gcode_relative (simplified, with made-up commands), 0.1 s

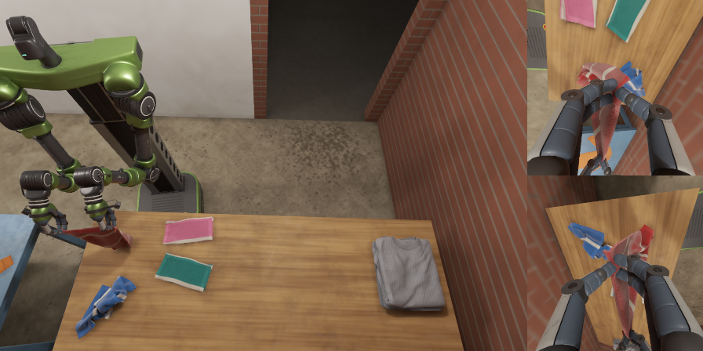R 492 -150 1169, 28 -1 -96, -95 13 -27, 0, tips 0 -6 146, 12 6 146, -12 7 147. L 502 52 1169, 27 -1 -96, 96 4 27, 0, tips 0 8 144, 12 -5 145, -12 -8 144. Base. Camera 920 632 2293, -45 6 -89, 13 99 0

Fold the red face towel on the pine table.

T1 G91 G1 X0.2 Y0.1 Z8.5
T2 G91 G1 X-0.4 Y0.1 Z8.5
